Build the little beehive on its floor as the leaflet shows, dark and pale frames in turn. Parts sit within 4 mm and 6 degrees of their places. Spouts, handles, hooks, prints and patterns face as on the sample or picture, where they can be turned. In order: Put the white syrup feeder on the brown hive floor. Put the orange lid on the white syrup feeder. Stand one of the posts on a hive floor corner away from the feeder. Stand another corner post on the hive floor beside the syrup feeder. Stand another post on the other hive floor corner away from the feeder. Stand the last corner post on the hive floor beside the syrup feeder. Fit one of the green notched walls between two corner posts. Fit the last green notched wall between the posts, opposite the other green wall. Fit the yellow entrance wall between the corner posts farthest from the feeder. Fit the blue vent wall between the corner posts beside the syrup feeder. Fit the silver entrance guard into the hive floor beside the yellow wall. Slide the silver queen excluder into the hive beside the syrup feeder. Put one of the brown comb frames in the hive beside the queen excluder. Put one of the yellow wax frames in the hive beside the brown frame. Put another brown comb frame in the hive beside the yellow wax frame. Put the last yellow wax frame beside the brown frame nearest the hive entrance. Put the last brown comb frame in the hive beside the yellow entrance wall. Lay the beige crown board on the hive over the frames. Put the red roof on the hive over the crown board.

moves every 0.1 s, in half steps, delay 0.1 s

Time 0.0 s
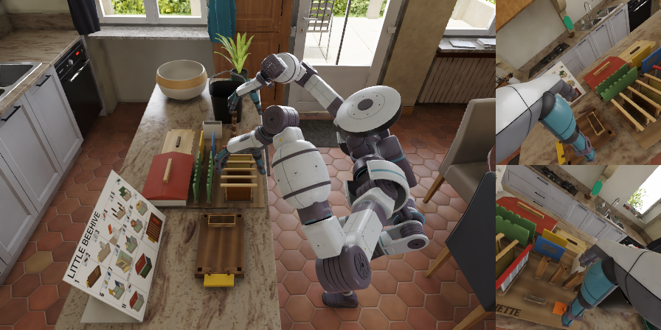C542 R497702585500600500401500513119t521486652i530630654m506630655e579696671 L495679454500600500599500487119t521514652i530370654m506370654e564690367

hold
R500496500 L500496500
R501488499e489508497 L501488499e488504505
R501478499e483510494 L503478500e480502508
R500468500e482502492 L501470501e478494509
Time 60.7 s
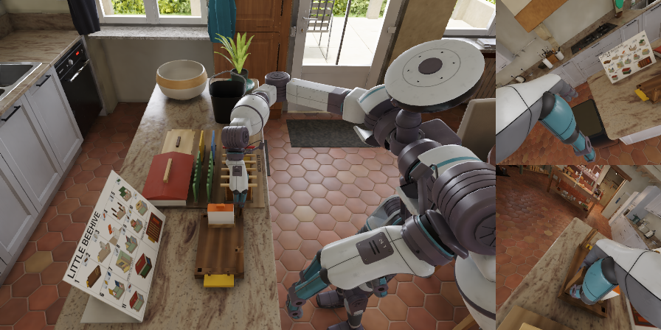C542 R493726459501600496498496400007t522535654i525571652m509556578e534673590 L536620314500600500599500513119t521514652i530370654m506370654e633650294

R496496501
R494492500
R499494499t505535487i505475489
Rt504529490i503480492
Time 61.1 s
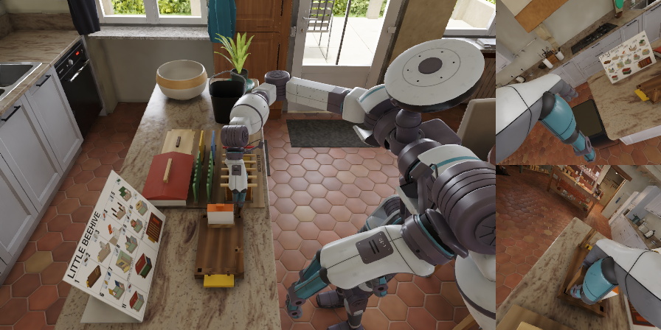C542 R492725459501600497498497400007t521536653i524572653m509556578e534672590 L536620314500600500599500513119t521514652i530370654m506370654e633650294

hold
Ri504480492
hold
hold
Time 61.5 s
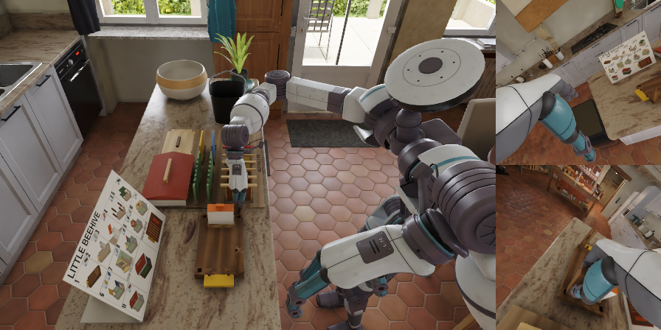C542 R493724459500600497498497400007t521537653i525573653m509556578e534671590 L536619314500600500599500513119t521514652i530370654m506370654e633650294

Rt504525492i502481493
R500504500t504518495i501487496
hold
Ri502486495
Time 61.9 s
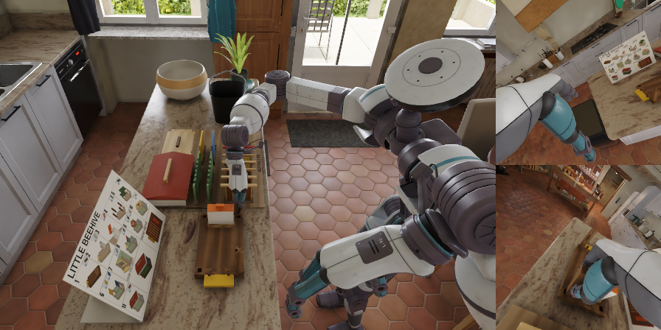C542 R493725459500600497498497400007t521537653i525574654m509556578e534672590 L536620314500600500599500513119t521514652i530370654m506370654e633650294

hold
hold
R500490500t503515496i501489496
R500478500t503513497i501491497
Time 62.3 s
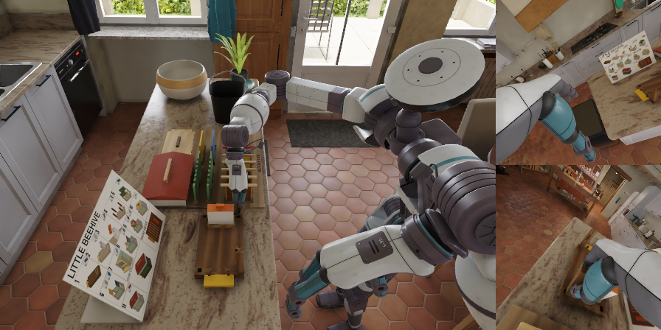C542 R493724459500600497498497400007t521537653i524574654m509556578e534672590 L536620314500600500599500513119t521514652i530370654m506370654e633650294

R499462501t503511498i501492498
R500452506t502510498i501493498
R499436514500504500500t502509498
R499428525500506500500e513462520
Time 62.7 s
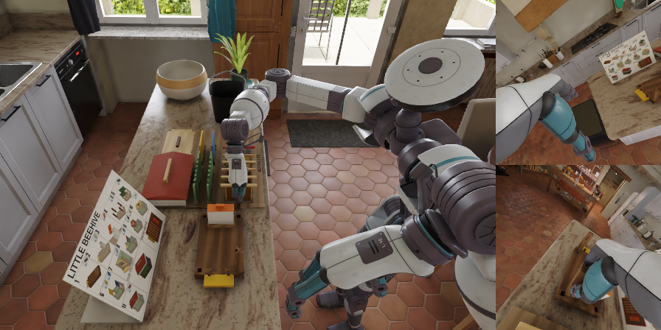C542 R492716459500600496498496400008t522537653i524575654m509556578e534669590 L536620314500600500599500513119t521514652i530370654m506370654e633650294

R497432547501512499500t501508498
R493442563500520497500
R492458583499530496500t501507499
R493470596499534496500
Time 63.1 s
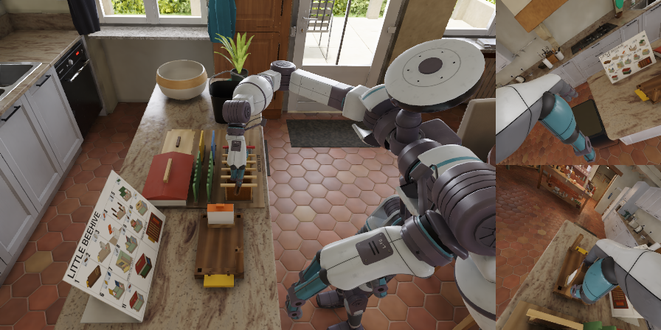C542 R491702472501600496484496401008t522537654i524575654m509556578e542662600 L536620314500600500599500513119t521514652i530370654m506370654e633650294

R492480606499538496500i501493498e578484570
R491482609499540496500t501508498e584484570
R491482611499540496500e586488567
R494488612500540494500e585496560
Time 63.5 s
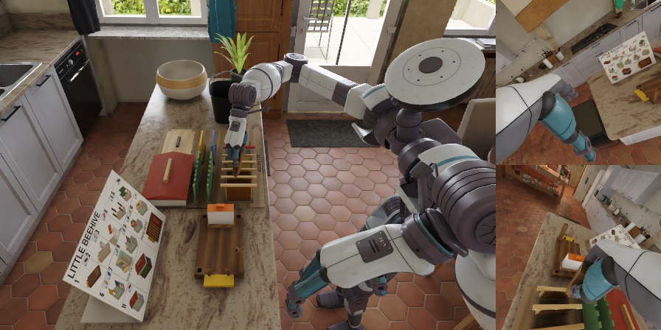C542 R490698491502600495460496408008t522537654i524575654m509556578e554660612 L536619314500600500599500513119t521514652i530370654m506370654e633649294

R491482611499540496500t501507498e587492553
R490480610499540499500t501508498i501492498
R491486611499540496500t501507498i501493498
R491486611499540496500t501508498i501492498
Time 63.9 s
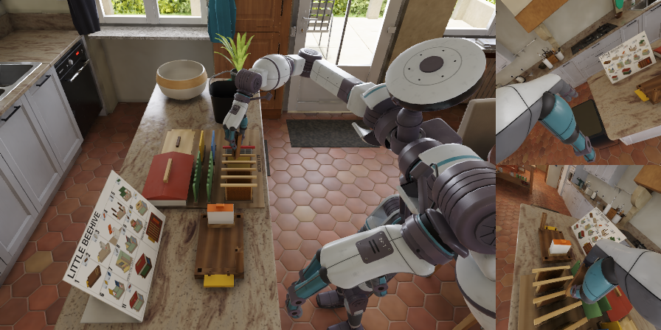C542 R488695514503600492436496423008t522537654i524575654m509556578e572658623 L536620314500600500599500513119t521514652i530370654m506370654e634649294

R491482611497540497500t501507498i501493498
R491484611499540499500
R493484610499540499500
R493482610499540499500t501508499
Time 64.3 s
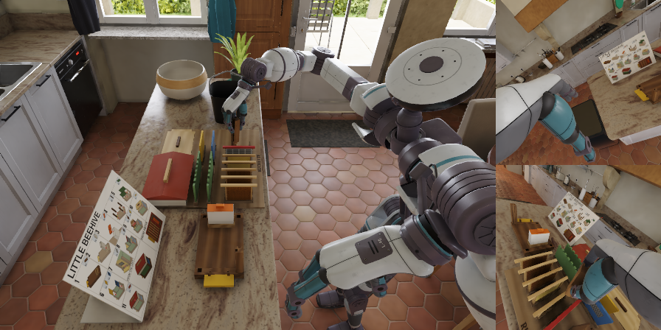C542 R486692537503599489417496445009t522536653i524575654m509556578e588659631 L536620314500600500599500513119t521514652i530370654m506370654e634649294

R493482610497538497500
R492486606497538500500
R493492593497534500500t501508498
R494502579499528499500i501492498
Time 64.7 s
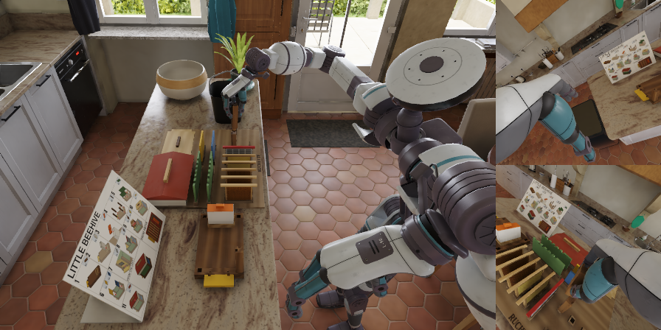C542 R484689558500599486405496469008t522536654i524575654m509556578e602658635 L536620314500600500599500513119t521514652i530370654m506370654e634649294

R496518564499526499500e532506506
R496536552500524500500i501493498e532508506
R497558544500526500500e530508505
R497572538499526501500e528504507
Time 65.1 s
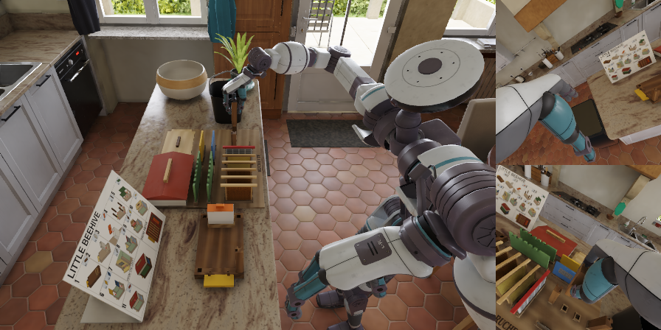C542 R483694571499599485401497487008t522536654i524575654m509556578e609659636 L536620314500600500599500513119t521514652i530370654m506370654e633650294

R499596528499522501500t500509498i501491497e522504504
R501604521499516501500t501511497i502490496e517504504
R501604513t501513497i502488496e508504500
R500592506t502515496i502487495
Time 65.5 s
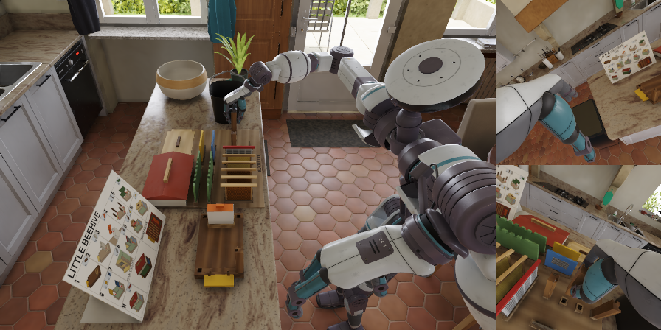C542 R483713577496599483400497501008t522537654i524574654m509556578e614660637 L536620314500600500599500513119t521514652i530370654m506370654e633650294

R500568503t502516496i502485495
R500540500t502514496i502488496
R500516500t502516496i502486496
Rt501511497i501491497
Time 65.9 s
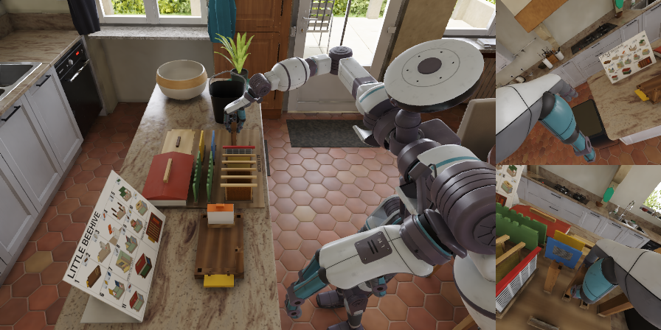C542 R483725577496599484400496501008t522537653i524574654m509556578e614660637 L536620314500600500599500513119t521514652i530370654m506370654e633650294

Rt501507499i501495499
Ri501494498
hold
Rt501507498
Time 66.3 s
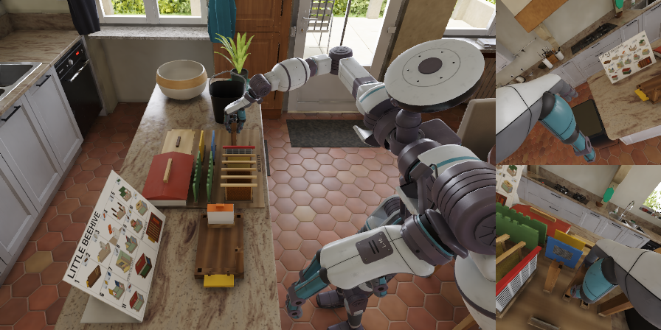C542 R483725577496599484400496501008t522536654i524575654m509556578e614660637 L536620314500600500599500513119t521514652i530370654m506370654e633650294

hold
R500498500
hold
hold
